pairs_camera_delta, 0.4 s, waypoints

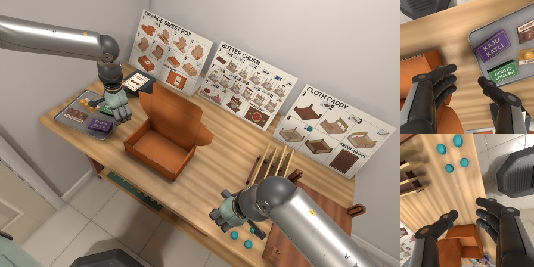R 80 243 674, -18 40 90, -70 59 -40, 34, tips 0 -27 145, 23 25 147, 0 25 146, -23 25 146. L -336 -75 875, -19 59 79, -65 -67 35, 41, tips 0 30 145, 23 -29 147, 0 -29 147, -23 -28 146. Base. Camera 828, 19 -58 -79

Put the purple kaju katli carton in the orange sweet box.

R: position x=-2 y=-1 z=-1 rotation rx=+0.0 ry=-0.1 rz=+0.1 grip=+1 thumb thumb_x=+0 thumb_y=+0 thumb_z=+0 index index_x=+0 index_y=+0 index_z=+0 middle middle_x=+0 middle_y=+0 middle_z=+0 ring ring_x=+0 ring_y=+0 ring_z=+0 | L: position x=-79 y=-24 z=-11 rotation rx=-8.2 ry=+28.1 rz=+37.6 grip=+14 thumb thumb_x=+0 thumb_y=+9 thumb_z=+0 index index_x=+0 index_y=-8 index_z=+0 middle middle_x=+0 middle_y=-8 middle_z=+0 ring ring_x=+0 ring_y=-8 ring_z=+0 | base forward=+0 left=+0 turn_left=+0.0
